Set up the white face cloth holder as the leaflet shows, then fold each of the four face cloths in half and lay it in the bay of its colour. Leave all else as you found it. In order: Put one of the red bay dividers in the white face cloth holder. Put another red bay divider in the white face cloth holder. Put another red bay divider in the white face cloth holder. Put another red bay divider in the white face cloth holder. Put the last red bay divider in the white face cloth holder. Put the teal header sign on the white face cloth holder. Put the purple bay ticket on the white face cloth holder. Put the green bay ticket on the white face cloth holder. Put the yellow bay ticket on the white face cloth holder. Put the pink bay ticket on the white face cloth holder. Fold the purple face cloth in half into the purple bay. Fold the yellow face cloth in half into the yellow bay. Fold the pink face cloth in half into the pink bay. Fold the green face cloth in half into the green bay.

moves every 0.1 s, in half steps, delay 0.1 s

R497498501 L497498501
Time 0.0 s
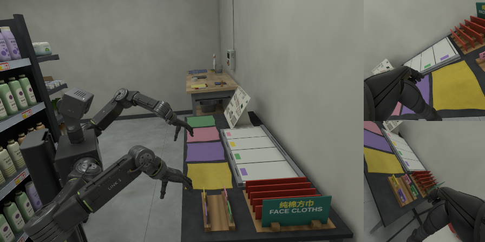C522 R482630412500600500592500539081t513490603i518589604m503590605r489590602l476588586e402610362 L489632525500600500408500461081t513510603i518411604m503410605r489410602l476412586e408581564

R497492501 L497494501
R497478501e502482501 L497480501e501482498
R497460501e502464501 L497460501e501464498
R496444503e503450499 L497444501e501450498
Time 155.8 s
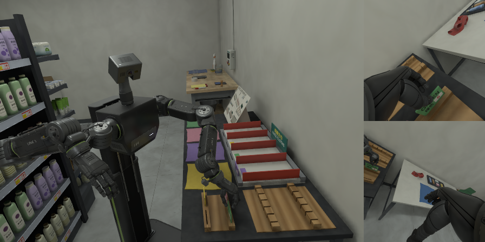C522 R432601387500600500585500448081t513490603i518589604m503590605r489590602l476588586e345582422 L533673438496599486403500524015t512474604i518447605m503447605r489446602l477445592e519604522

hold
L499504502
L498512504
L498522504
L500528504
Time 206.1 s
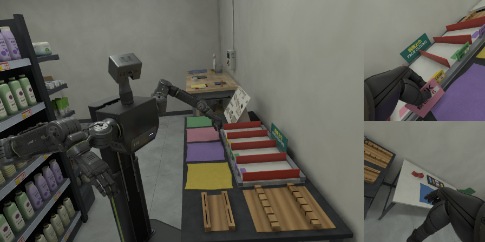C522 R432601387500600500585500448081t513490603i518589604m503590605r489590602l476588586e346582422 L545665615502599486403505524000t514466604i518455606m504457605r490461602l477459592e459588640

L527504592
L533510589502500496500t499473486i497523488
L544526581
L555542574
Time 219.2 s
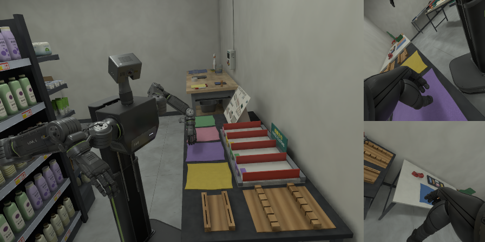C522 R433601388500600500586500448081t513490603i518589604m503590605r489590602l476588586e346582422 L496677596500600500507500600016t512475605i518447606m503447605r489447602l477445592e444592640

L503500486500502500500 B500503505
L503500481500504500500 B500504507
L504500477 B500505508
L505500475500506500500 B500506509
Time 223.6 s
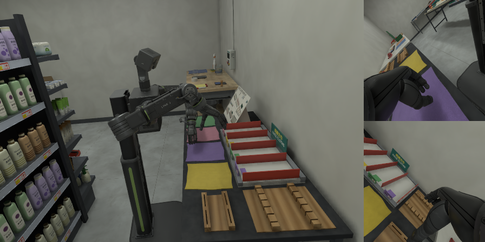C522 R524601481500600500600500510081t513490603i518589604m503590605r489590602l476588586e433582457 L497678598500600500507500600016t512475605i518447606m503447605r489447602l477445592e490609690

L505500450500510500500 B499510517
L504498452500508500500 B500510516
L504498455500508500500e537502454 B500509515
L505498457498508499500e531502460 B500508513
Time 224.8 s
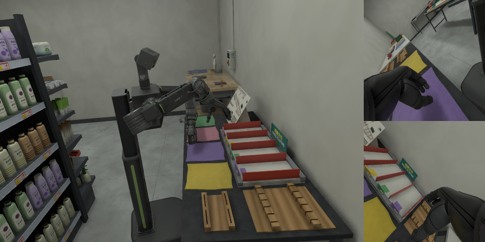C522 R533601502500600500598500521081t513490603i518589604m503590605r489590602l476588586e445582468 L497678597500600500507500600016t512475605i518447606m503447605r489447602l477445592e490612690

L499498490500502500500 B500502503
L497498494
L497498496500502500500
hold
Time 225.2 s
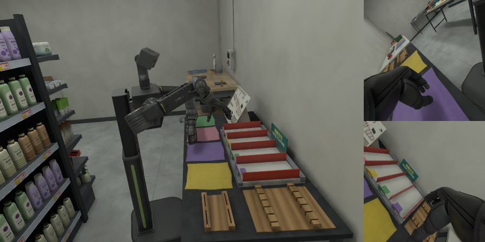C522 R534601504500600500598500521081t513490603i518589604m503590605r489590602l476588586e446582469 L497678597500600500508500600016t512475605i518447606m503447605r489447602l477445592e490612690

hold
hold
hold
R498504524500494500500t500505501i500495501m500494500r500495500l500496502e506492501 L497500501t500504500i500495500m500495501r500495500l500495500
R498512549500486500500t500511501i500489501m500489500r500489500l500492504e515490501 L497504501t500510500i500490500m500490501r500491500l500490500
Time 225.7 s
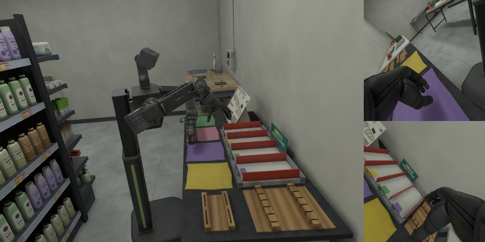C522 R534601504500600500598500521081t513490603i518589604m503590605r489590602l476588586e446582469 L497678596500600500508500600016t512475605i518447606m503447605r489447602l477445592e491612690

R499524584500476500500t500511501i500487501m500488500r500488500l500492504e532496499 L497506501t500512500i500488500m500488500r500488500l500488500
R500532612500466500500t500512500i500489500m500488500r500488500l500494503 L497508501l500492500
R500540628500462500500t500511500i500489500m500488500r500488500l501493502 L497510501
R501546631501458498500t500511500i500490500m500489500r500489500l501490502 L497510501
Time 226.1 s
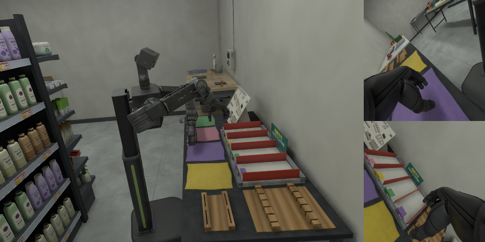C522 R534605514500600500595501532062t513502605i518575606m503577605r490577602l476580590e451581469 L497678596500600500508500600038t512486605i518436606m503436605r489436602l477433592e491613689

R502552629503458499500t500509500i500496500m500498500r500494500l500491501 L497510501
R502554625503458499500t500501500m500499500r500499500l500498500 L496510503
R502558620502458501500t500501500i500498500m500499500r500499500l500497500 L496512503
R503560616500458500500t501512498i500491499m500494499l500498500 L496512503
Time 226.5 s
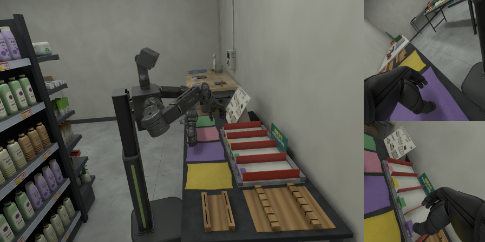C522 R535613535500600500585500553043t513512605i518568606m503569605r490567602l477570592e465588470 L497680596500600500508500600041t512487605i518434606m503434605r489434602l477433592e491614689

R503564611501458498500t500501500i500498500m500498500l500498500 L497512501
R503566607501458498500t500499500m500499500e591568539 L497510501
R502570599501458498500 L497510501500498500500
R502570595501458498500 L497510501
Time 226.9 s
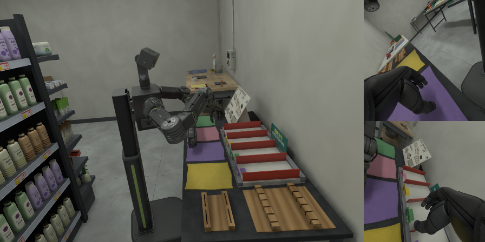C522 R536623553500600500571501571037t513515604i518564605m503566605r490567602l477568592e482600475 L497682596500600500508500600041t512487605i518434606m503434605r489434602l477433592e490615689

R503574591500458500500 L497510501
R503576586500458500500 L497510501
R504580580500458500500 L497510501
R504582575501458498500 L496510500
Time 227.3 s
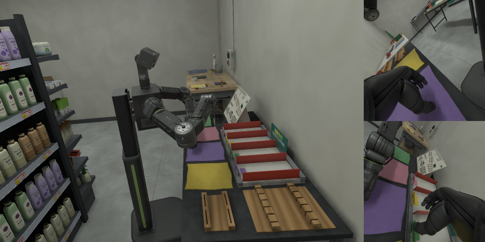C522 R537635567500600500552501585039t513513604i518565606m503566605r490566602l477568592e494610483 L497684596500600500507500600041t512487605i518434606m503434605r489434602l477433592e490616689

R505582569501458498500 L496510500
R505584565501458498500 L496510500
R505586557501460498500 L497510501
R505586553501460498500 L497510501
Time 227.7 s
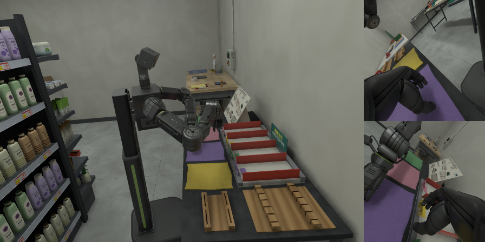C522 R538648579500600500531500595039t513513604i518565606m503566605r490566602l477568592e500619491 L497686596500600500507500600041t512487605i518434606m503434605r489434602l477433592e490617688

R505588549500466500500 L497510501
R505590544500472500500 L497512501
R507596538500482500500 L497512501
R508602534 L497512501
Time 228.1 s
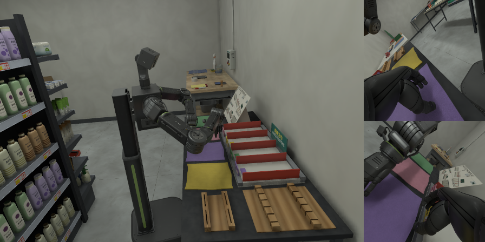C522 R539663587500600500511500599039t513513604i518565606m503566605r490566602l477568592e504627499 L497688596500600500507500600041t512487605i518434606m503434605r489434602l477433592e490618688

R510608531501496498500 L497510501
R509612525 L497510501
R508600518 L497508501
R507580513 L497506501
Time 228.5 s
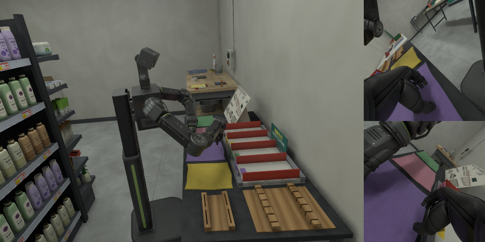C522 R541680592499600500506500600039t513513604i518565606m503566605r490566602l477568592e504635505 L497690596500600500507500600041t512487605i518434606m503434605r489434602l477433592e489620688

R503550506 L497504501500498500500
hold
R499508502
hold
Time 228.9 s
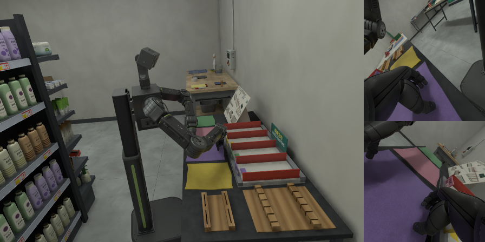C522 R542690593500600500506500600039t513513604i518565606m503566605r490566602l477568592e503639508 L497691596500600500507500600041t512487605i518434606m503434605r489434602l477433592e489620688

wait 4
R497496501 L496498500
hold
hold
hold
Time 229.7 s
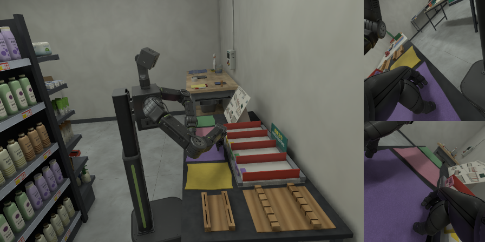C522 R542691593500600500506500600039t513513604i518565606m503566605r490566602l477568592e503639509 L496690596500600500506500600041t512487605i518434606m503434605r489434602l477433592e489620688

R497500501 L497500501
R498504499 L497504501
R498508499503500499500 L497508501
R498512499 L497512501
R498512499504500500500 L497512501
